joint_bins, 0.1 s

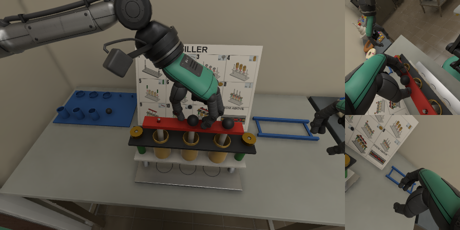R joints 131 97 -121 142 67 -67 42, 386 -273 1007, -1 0 -100, 99 13 -1, 38, tips 15 20 124, 24 73 125, 7 73 125, -10 40 66, -21 39 60. L joints 95 48 -80 119 111 -65 -27, 360 20 1048, 0 0 -100, 11 99 0, 36, tips 15 -21 124, 24 -72 125, 6 -72 125, -10 -40 62, -21 -39 56. Torso joints 270. Base. Head 11 43. Camera 123 15 1322, 65 14 -75, 19 -98 -2

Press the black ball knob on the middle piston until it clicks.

128 128 128 128 128 128 128 100 128 128 128 128 128 128 128 128 128 128 128 128 128 128 128 130 127 130 127 130 125 129 98 128 128 128 128 128 128 128 128 128 128 128 128 128 128 128 128 128 128 128 128 128
